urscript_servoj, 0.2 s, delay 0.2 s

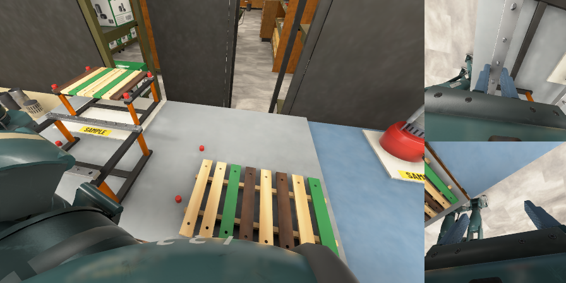R joints -9 99 25 121 -74 99 -145, 329 -378 260, 0 0 -100, 0 -100 0, 110. L joints 92 135 -88 115 90 -94 86, 116 584 168, 0 0 -100, 96 29 0, 21. Torso joints 387. Base. Head 30 45. Camera 100 40 517, 62 35 -70, 49 -87 0
servoj([-0.1548, 1.7346, 0.4401, 2.1167, -1.2829, 1.7236, -2.5240]) # right
rq_move(0) # right
servoj([1.6136, 2.3642, -1.5306, 2.0069, 1.5762, -1.6482, 1.5087]) # left
rq_move(205) # left
set_torso([0.387])
set_base([0.000, 0.000, 0.0000])
set_head([0.5165, 0.7803])

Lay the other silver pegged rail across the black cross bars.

servoj([-0.1545, 1.7336, 0.4399, 2.1167, -1.2835, 1.7241, -2.5242]) # right
servoj([1.6148, 2.3664, -1.5640, 2.0079, 1.5618, -1.6187, 1.5076]) # left
rq_move(254) # left
